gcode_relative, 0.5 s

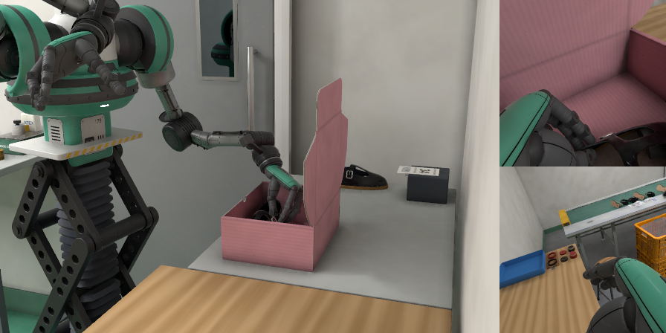R 424 -378 418, 72 -30 -62, -35 -94 5, 96, tips 15 -12 123, 21 106 124, 4 106 125, -13 107 122, -28 104 102. L 476 151 43, 4 -45 -89, -100 -5 -2, 2, tips 15 -36 125, 21 -52 126, 4 -52 125, -13 -49 121, -27 -50 109. Base. Camera 1083 -966 531, -51 82 -27, 85 52 -1

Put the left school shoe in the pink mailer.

T2 G91 G1 X0.0 Y0.0 Z0.0 A0.0 B0.0 C0.0 S20.3
T2 M100 (thumb) 0.0 9.7 0.5
T2 M100 (index) -0.9 -10.4 -0.1
T2 M100 (middle) 0.0 -9.4 1.0
T2 M100 (ring) 0.6 -12.0 -0.2
T2 M100 (little) -0.4 -11.5 -0.1
